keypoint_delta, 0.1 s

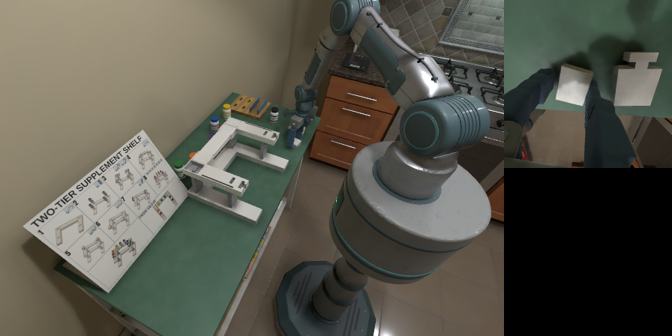R 248 827 994, 0 100 0, 60 0 80, 53. Base. Camera 844, 3 72 69, 100 -4 0

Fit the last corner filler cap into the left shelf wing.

R500501500524499532476499468 B500500500
